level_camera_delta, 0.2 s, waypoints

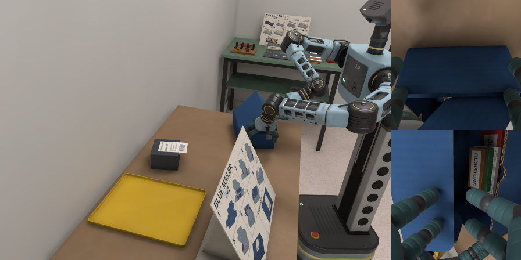R 384 650 1348, -82 57 -3, 57 82 3, 25, tips 18 -24 130, 19 18 129, -19 18 129, -19 -21 129. L 312 714 1232, -2 90 44, -100 -2 -1, 104, tips 19 60 131, 19 -60 131, -19 -62 131, -19 62 131. Base. Camera 795, 2 49 87, 100 -4 0

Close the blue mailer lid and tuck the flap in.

R516469501501500470491t500505499i500496499m500496499r500508499 L503512502497501498501t500500500i500500500m500508502r500480504 B500500500
